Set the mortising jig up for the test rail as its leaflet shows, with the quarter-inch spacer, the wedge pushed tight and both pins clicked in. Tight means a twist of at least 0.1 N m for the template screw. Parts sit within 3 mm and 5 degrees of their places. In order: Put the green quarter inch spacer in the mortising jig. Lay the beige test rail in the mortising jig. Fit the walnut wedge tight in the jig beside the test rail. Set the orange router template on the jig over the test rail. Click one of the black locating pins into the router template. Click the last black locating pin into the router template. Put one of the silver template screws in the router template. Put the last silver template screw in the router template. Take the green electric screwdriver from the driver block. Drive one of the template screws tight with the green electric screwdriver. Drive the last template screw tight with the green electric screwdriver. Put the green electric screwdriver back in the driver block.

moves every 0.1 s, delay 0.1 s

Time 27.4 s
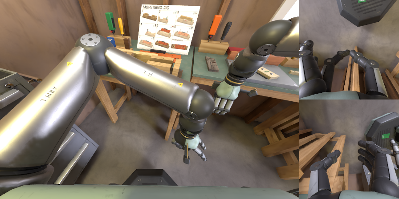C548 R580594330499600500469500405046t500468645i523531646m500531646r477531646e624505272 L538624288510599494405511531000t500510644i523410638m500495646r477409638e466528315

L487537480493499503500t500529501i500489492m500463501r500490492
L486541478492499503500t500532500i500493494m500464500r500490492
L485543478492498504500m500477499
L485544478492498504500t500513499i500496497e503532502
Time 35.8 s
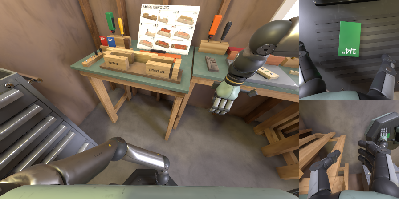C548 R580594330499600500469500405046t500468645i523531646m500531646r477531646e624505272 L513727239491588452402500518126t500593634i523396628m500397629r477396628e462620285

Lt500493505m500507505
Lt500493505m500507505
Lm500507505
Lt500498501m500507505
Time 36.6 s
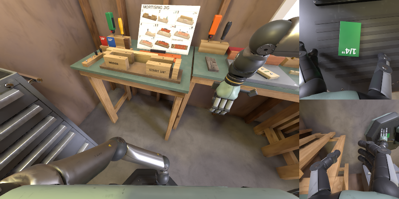C548 R580594330499600500469500405046t500468645i523531646m500531646r477531646e624505272 L513727239492588452402500518126t500586639i523396628m500414641r477396628e462620285

hold
Lm500501500
hold
Lt500489505m500504502
Lt500496501m500505502
Lt500497501
Lt500499500m500504501
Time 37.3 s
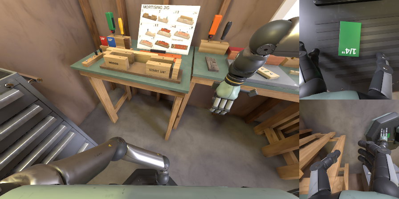C548 R580594330499600500469500405046t500468645i523531646m500531646r477531646e624505272 L513727239492588452402500518126t500581642i523396628m500418643r477396628e462620285

Lt500497501m500504501
Lm500504501
Lt500497501m500504501
Lt500497501m500505501
Lm500505501
Lt500497501m500505501
Lm500505501
Lt500497501m500504501
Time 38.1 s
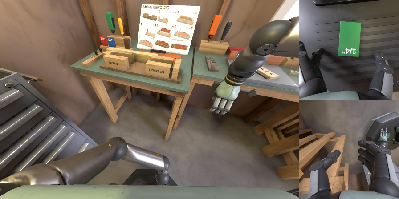C548 R580594330499600500469500405046t500468645i523531646m500531646r477531646e624505272 L513727239491588452402500518126t500576643i523396628m500429646r477396628e462620285

Lm500504501
Lt500497501m500504501
Lt500493503m500508502
Lt500492503m500508502
Lm500508502
Lm500508502
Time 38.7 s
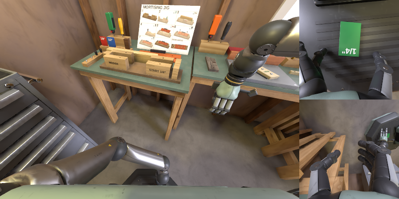C548 R580594330499600500469500405046t500468645i523531646m500531646r477531646e624505272 L513727239491588452402500518119t500573644i523396628m500435647r477396628e462620285

Lm500508502
Lt500494502m500508502
L499501499m500508502
Lm500508502
hold
Lt500495501m500507501
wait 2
L499501500t500494502m500506501
L499500500m500506501
Lm500506501
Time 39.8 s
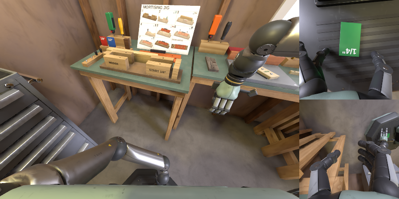C548 R580594330499600500469500405046t500468645i523531646m500531646r477531646e624505272 L514726239492587452402500518110t500569646i523396628m500441648r477396628e462620285

Lt500496501
Lm500505500
hold
Lt500497500
Lt500496500m500505500
hold
Lt500495501m500505500
Lt500495501m500505500
Lt500495501
Lt500499499
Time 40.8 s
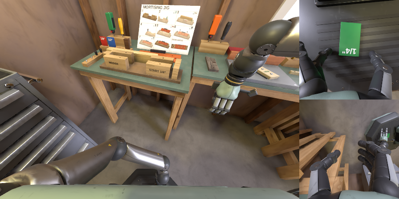C548 R580594330499600500469500405046t500468645i523531646m500531646r477531646e624505272 L514726239491588452402500518097t500563646i523396628m500448648r477396628e462620286

Lt500495501m500504500
Lt500495501m500504500
Lt500494501m500504500
Lm500504500
hold
Lt500495500m500504499
Lt500495500
Lt500495500m500504499
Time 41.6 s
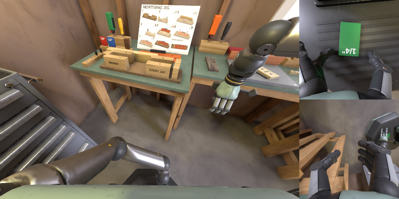C548 R580594330499600500469500405046t500468645i523531646m500531646r477531646e624505272 L513726239491588452402500518088t500559646i523396628m500453647r477396628e462620286

Lt500494500m500503499
Lm500502500
Lt500494500
Lt500493500
Lt500492500m500504500
Lt500489501
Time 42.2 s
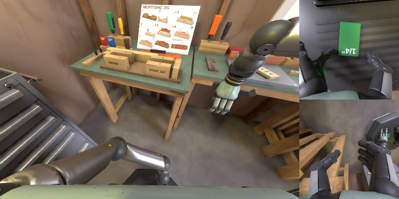C548 R580594330499600500469500405046t500468645i523531646m500531646r477531646e624505272 L513726239491588452402500518080t500555646i523396628m500457647r477396628e462620285

Lt500489500
Lt500490500
Lt500491500
Lt500492499
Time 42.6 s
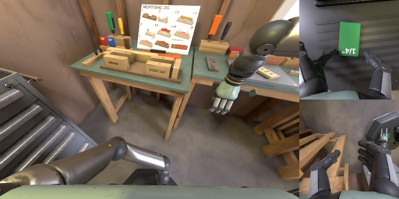C548 R580594330499600500469500405046t500468645i523531646m500531646r477531646e624505272 L513726239491588453402499518070t500548646i523396628m500460647r477396628e462620285

Lt500492499
hold
hold
hold
hold
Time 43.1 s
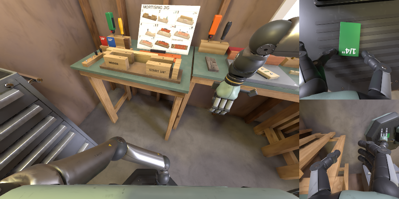C548 R580594330499600500469500405046t500468645i523531646m500531646r477531646e624505272 L513726239491588452402500518064t500542645i523396628m500460647r477396628e462620285

Lt500490500m500506500
Lm500505501
Lm500505501
Lt500491500m500505500
Lt500491500m500506500
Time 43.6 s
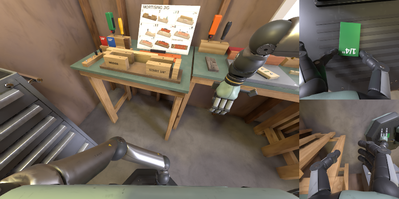C548 R580594330499600500469500405046t500468645i523531646m500531646r477531646e624505272 L513726239491588452402500518054t500536645i523396628m500465647r477396628e462620285

Lt500491500m500506500
Lt500491500m500506500
Lt500491500
Lt500491500
Lt500490499
Lt500490499
Lt500489499
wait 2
Lt500489498
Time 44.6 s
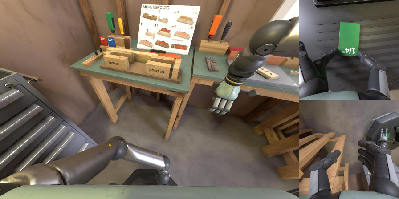C548 R580594330499600500469500405046t500468645i523531646m500531646r477531646e624505272 L513726239490587452402499518047t500531647i523396628m500466648r477396628e462620286

hold
Lt500489498
Lt500487497
L501501499
L501500499
L500499499t500491498m500507499
L499499499t500497500m500504500
L500497499t500497499m499501500
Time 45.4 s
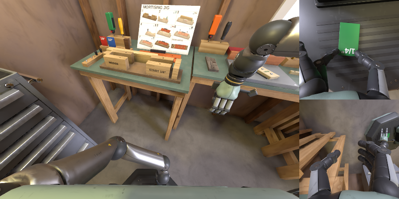C548 R580594330499600500469500405046t500468645i523531646m500531646r477531646e624505272 L513725239491587452402500518037t500523645i523396628m500468648r477396628e462620286

L500496499
L499496500t500495499m500502500
L499496500t500494498m500504499
Lt500493498m500505500
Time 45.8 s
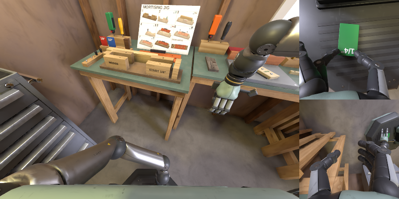C548 R580594330499600500469500405046t500468645i523531646m500531646r477531646e624505272 L513724239492588453402500518036t500521644i523396628m500468648r477396628e461619287

Lt500493498
Lt500492497m500507499
hold
hold
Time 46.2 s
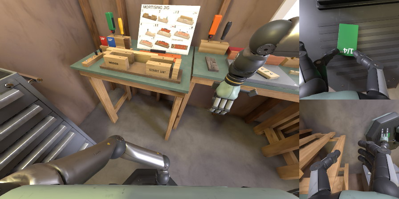C548 R580594330499600500469500405046t500468645i523531646m500531646r477531646e624505272 L513724239492588453402500518035t500519644i523396628m500466649r477396628e461619287

hold
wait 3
Lt500505500m500493500
Lt500511502m500492500
Lt500512502m500492500
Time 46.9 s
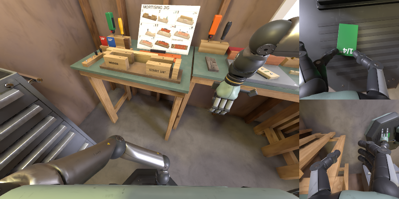C548 R580594330499600500469500405046t500468645i523531646m500531646r477531646e624505272 L513724239492588452402500518036t500518643i523396628m500465649r477396628e461619287

Lt500512502m500492500
Lt500512502m500492500
Lt500512501m500492500
Lt500512500m500492499
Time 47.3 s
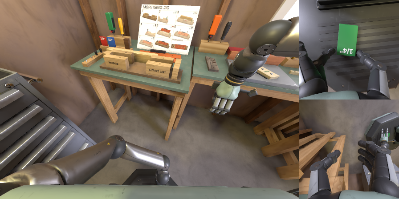C548 R580594330499600500469500405046t500468645i523531646m500531646r477531646e624505272 L513724239492588452402500518058t500531646i523396628m500455649r477396628e461619287

Lt500512500m500492499
Lt500512500m500492499
Lt500512500m500492499
Lt500510499m500492498
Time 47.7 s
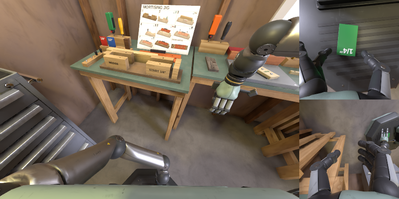C548 R580594330499600500469500405046t500468645i523531646m500531646r477531646e624505272 L513724239492588452402500518078t500542646i523396628m500447648r477396628e461619287

Lt500508499m500492498
Lt500509500m500488497
L502499499499500500500
L504500499t500506500m500492498
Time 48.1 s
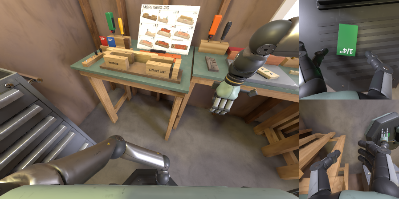C548 R580594330499600500469500405046t500468645i523531646m500531646r477531646e624505272 L513724239492588452402500518097t500553646i523396628m500438646r477396628e461619287

L504500500499500500500t500506500m500494499
L504500500t500506500
L504500499499500500500t500506500m500496500
L504500499t500506499m500496499
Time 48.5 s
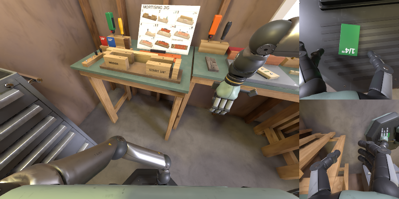C548 R580594330499600500469500405046t500468645i523531646m500531646r477531646e624505272 L515724239491587451402500518116t500561646i523396628m500427644r477396628e463619286

L504500500499500501500t500507499m500495499
L504500500t500508499m500495499
L505500499499500500500t500508499m500495499
L504500499t500508498m500495498
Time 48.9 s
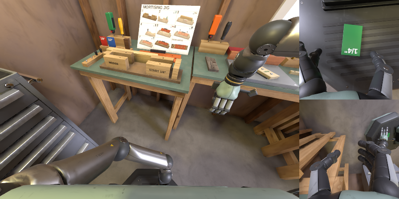C548 R580594330499600500469500405046t500468645i523531646m500531646r477531646e624505272 L517724239490586450402500518126t500568645i523396628m500421643r477396628e466619285

L504500500499500500500t500509498m500495498
L503500500t500509497m500495498
L502500499t500509496m500495498
L501500499t500509495
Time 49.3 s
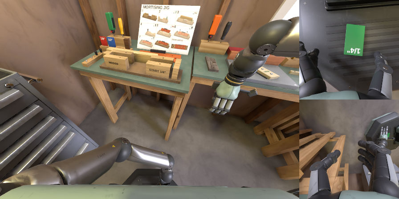C548 R580594330499600500469500405046t500468645i523531646m500531646r477531646e624505272 L519724239490585448402500518126t500578643i523396628m500415641r477396628e468619284

Lt500508496m500498499
Lt500506497
Lt500504498
hold
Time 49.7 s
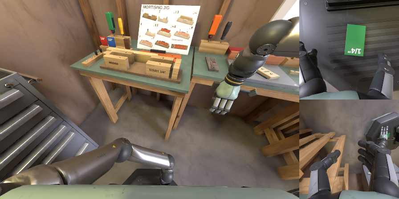C548 R580594330499600500469500405046t500468645i523531646m500531646r477531646e624505272 L519724239491585448402500518126t500588638i523396628m500412640r477396628e468619284

hold
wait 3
R499501499 L500498500
R499505499e500506501 Le498504504
R500510499e500512500 Le496509507
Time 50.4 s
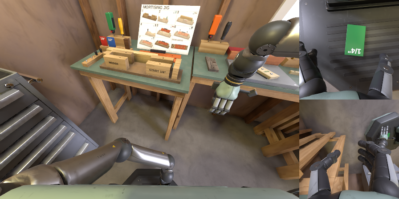C548 R580595330499600500469500405046t500468645i523531646m500531646r477531646e624505272 L519724239491585448402500518126t500589637i523396628m500412640r477396628e468619284

R500513500e500515500 Le494512508
R499515500e500516501 L499499500e494512508
R499516499e500518501 L499499499499500500500e494513508
R499516499e500518500 Le495513508
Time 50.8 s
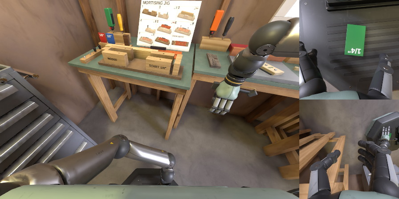C548 R580595330499600500469500405046t500468645i523531646m500531646r477531646e624504272 L519717239491585448402500518126t500589637i523396628m500412640r477396628e466617287

R499514499e500515500 L500500500e497512507
R499510499e500512501 Le498509504
R499506499e500508501 L499500499
hold
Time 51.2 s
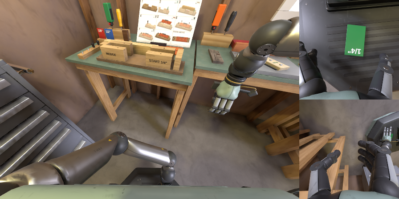C548 R580594330499600500469500405046t500468645i523531646m500531646r477531646e624505272 L519711239491585448402500518126t500589637i523396628m500412640r477396628e463615290

hold
hold
hold
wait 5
L502501500501500500500
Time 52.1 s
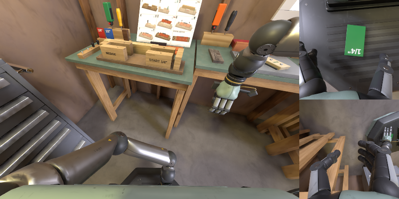C548 R580595330499600500469500405046t500468645i523531646m500531646r477531646e624505272 L519711239491585448402500518126t500589637i523396628m500412640r477396628e463616290

L504503499502501500500
L504504499501502500500
L503504499501502500500
L502504499
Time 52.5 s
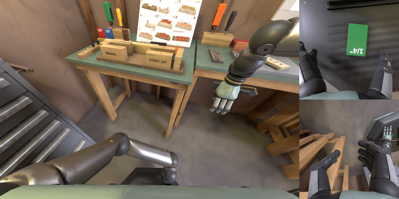C548 R580595330499600500469500405046t500468645i523531646m500531646r477531646e624505272 L521712239489585449402500520126t500589637i523396628m500412640r477396628e466616289

L500503499
hold
L499500500
hold
L500500500
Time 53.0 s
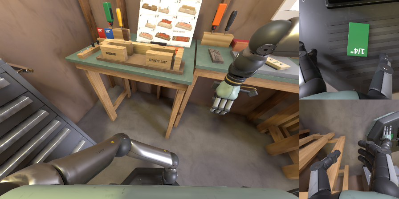C548 R580595330499600500469500405046t500468645i523531646m500531646r477531646e624505272 L521713238489586450402500520126t500589637i523396628m500412640r477396628e467616288

Lt500497502m500506503
Lt500487508m500509505
Lt500487507m500509504
Lm500508503
hold
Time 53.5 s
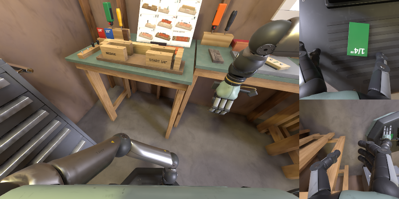C548 R580595330499600500469500405046t500468645i523531646m500531646r477531646e624505272 L521713238489586450402500520126t500579643i523396628m500420644r477396628e467616288

Lm500506502
Lm500506502
Lm500506501
Lm500505501
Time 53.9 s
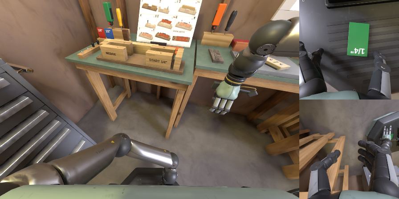C548 R580595330499600500469500405046t500468645i523531646m500531646r477531646e624505272 L521713238489586450402500520126t500576645i523396628m500427646r477396628e467616288

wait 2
Lt500497500m500504500
Lm500511503
Lt500496500m500511502
Lt500496500m500511502
hold
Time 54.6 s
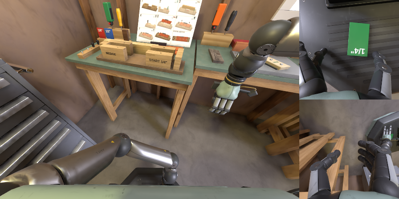C548 R580595330499600500469500405046t500468645i523531646m500531646r477531646e624505272 L521713238489586449402500520119t500572645i523396628m500436648r477396628e467616288

Lm500508501
Lm500508501
hold
Lm500508500
hold
Lm500508500
Lm500508500
Lt500495500
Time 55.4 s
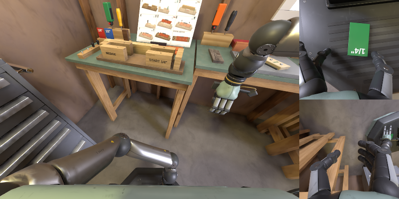C548 R580595330499600500469500405046t500468645i523531646m500531646r477531646e624505272 L521713238490586449402500520106t500569645i523396628m500446647r477396628e467616288

Lm500514501
Lm500514501
Lm500514500
Lm500514500
Lm500514499
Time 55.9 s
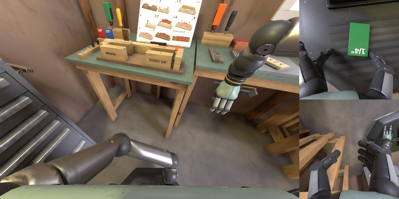C548 R580595330499600500469500405046t500468645i523531646m500531646r477531646e624505272 L522713238490586449402501520093t500565645i523396628m500454648r477396628e467616288

Lm500513499
Lm500513499
Lm500511500
Lt500501500m500510500
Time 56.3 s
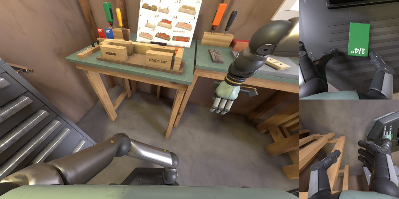C548 R580595330499600500469500405046t500468645i523531646m500531646r477531646e624505272 L521713238490586449402500520081t500564645i523396628m500466647r477396628e467616288

hold
Lt500502500
hold
Lt500499500m500509499
Lm500508500
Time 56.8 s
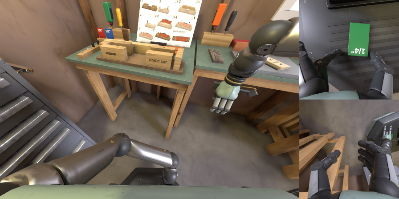C548 R580595330499600500469500405046t500468645i523531646m500531646r477531646e624505272 L522713238490586449402500520077t500566645i523396628m500472647r477396628e467616288

Lm500508500
Lm500508500
Lm500508500
Lm500509499
